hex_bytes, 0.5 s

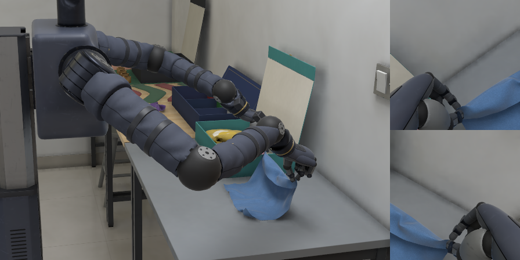R 293 629 1535, 1 96 30, 94 -11 33, 0, tips 16 40 123, 17 55 124, 7 44 65, -10 42 58, -22 41 53. L 232 629 1768, 14 99 -10, -98 12 -17, 0, tips 16 -40 123, 16 -55 124, 7 -45 65, -10 -42 58, -21 -41 53. Base. Camera 1556, 1 31 95, 100 -2 0

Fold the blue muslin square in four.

7888B9946829802806FFF8008008008008008008008008008008008008008008007BD7509557E3802802FFF800800800800800800800800800800800800800800800800800800
